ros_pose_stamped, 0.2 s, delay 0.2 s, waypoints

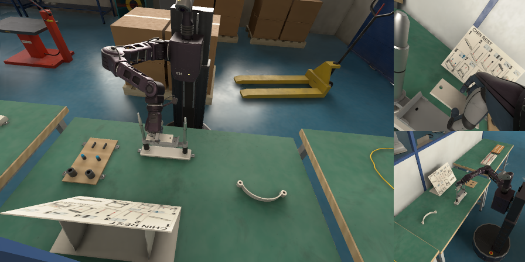R 583 -16 164, -1 8 -100, 100 7 -1, 23, tips 13 15 91, 14 62 92, 6 38 52, -9 35 47, -18 34 43. Base. Camera 1049 179 741, -68 -6 -73, -15 99 6
pose: {position: {x: 0.5828, y: -0.0157, z: 0.1643}, orientation: {x: -0.682, y: -0.730, z: -0.023, w: 0.030}}
gripper: {position: 0.0225}
thumb: {thumb_x: 0.0131, thumb_y: 0.0148, thumb_z: 0.0911}
index: {index_x: 0.0138, index_y: 0.0620, index_z: 0.0918}
middle: {middle_x: 0.0057, middle_y: 0.0379, middle_z: 0.0523}
ring: {ring_x: -0.0088, ring_y: 0.0349, ring_z: 0.0475}
little: {little_x: -0.0180, little_y: 0.0342, little_z: 0.0431}
base: {forward: 0.0000, left: 0.0000, turn_left: 0.000}

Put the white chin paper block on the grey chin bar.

pose: {position: {x: 0.5494, y: -0.0081, z: 0.1254}, orientation: {x: -0.684, y: -0.728, z: -0.029, w: 0.036}}
gripper: {position: 0.0073}
thumb: {thumb_x: 0.0132, thumb_y: 0.0195, thumb_z: 0.0898}
index: {index_x: 0.0146, index_y: 0.0563, index_z: 0.0902}
ring: {ring_x: -0.0081, ring_y: 0.0344, ring_z: 0.0479}
little: {little_x: -0.0176, little_y: 0.0342, little_z: 0.0430}
base: {forward: 0.0001, left: -0.0004, turn_left: 0.000}
